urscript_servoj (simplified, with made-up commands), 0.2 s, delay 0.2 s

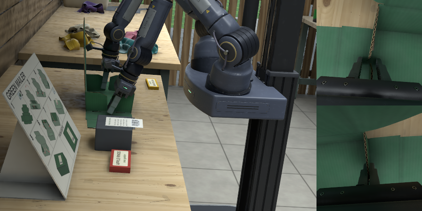R joints -12 49 -16 105 -24 21 23, 484 -184 32, 13 0 -99, -1 -100 0, 2. L joints -48 65 -36 115 -23 -7 54, 464 65 20, 41 0 -91, 0 -100 0, 32. Torso joints 533. Base. Camera 566 1884 637, -14 -94 -31, -99 12 9
right: servoj([-0.2095, 0.8621, -0.2752, 1.8339, -0.4172, 0.3650, 0.4066])
right: rq_move(250)
left: servoj([-0.8372, 1.1340, -0.6229, 2.0122, -0.4093, -0.1241, 0.9340])
left: rq_move(180)
set_torso([0.533])
set_base([0.000, 0.000, 0.0000])

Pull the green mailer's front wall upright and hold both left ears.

right: servoj([-0.2285, 0.8541, -0.2985, 1.8689, -0.4221, 0.3210, 0.4267])
right: rq_move(255)
left: servoj([-0.7901, 1.1246, -0.5866, 1.9637, -0.4309, -0.0704, 0.9233])
left: rq_move(254)
set_base([0.000, 0.000, -0.0002])
